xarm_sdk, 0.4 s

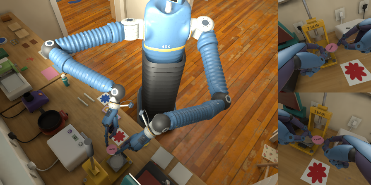R 727 -317 56, 41 25 -88, 70 -71 13, 0, tips 35 90 107, 29 120 142, 6 30 68, -9 29 62. L 780 -255 57, -19 -45 -87, -81 57 -12, 0, tips 34 -90 106, 29 -119 142, 6 -31 68, -9 -29 62. Camera 1165 -194 1008, -61 0 -80, 1 100 -1
right.set_servo_cartesian([727.0, -316.9, 56.1, 171.9, -27.5, 48.3])
right.set_gripper_position(0)
right.move_thumb(34.6, 89.8, 107.0)
right.move_index(28.8, 120.2, 141.6)
right.move_middle(5.9, 30.3, 67.5)
right.move_ring(-8.6, 28.5, 61.6)
left.set_servo_cartesian([780.2, -254.8, 57.1, -172.0, -28.3, -128.9])
left.set_gripper_position(0)
left.move_thumb(34.4, -89.8, 106.4)
left.move_index(28.7, -118.7, 142.0)
left.move_middle(5.7, -31.0, 67.6)
left.move_ring(-8.6, -28.5, 61.6)

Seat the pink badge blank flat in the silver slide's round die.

right.set_servo_cartesian([780.8, -287.9, 44.5, 169.8, -27.9, 45.3])
right.move_index(34.6, 116.0, 142.8)
right.move_middle(5.9, 30.3, 67.4)
right.move_ring(-9.0, 28.6, 61.4)
left.set_servo_cartesian([836.9, -233.1, 45.1, -169.8, -28.1, -135.6])
left.move_thumb(34.3, -89.8, 106.3)
left.move_index(34.1, -115.7, 142.8)
left.move_middle(5.6, -31.0, 67.5)
left.move_ring(-9.0, -28.6, 61.4)
